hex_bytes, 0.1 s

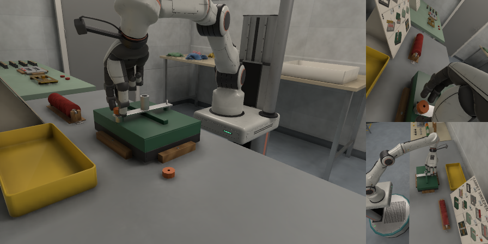R -167 207 651, 0 100 0, -44 0 90, 42, tips 21 35 176, 34 98 178, 8 98 178, -14 57 94, -30 56 85. Camera 1145, 1 35 93, 100 -4 0

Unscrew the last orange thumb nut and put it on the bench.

800800800800800800B26800800800800800800800800800800800800800800800
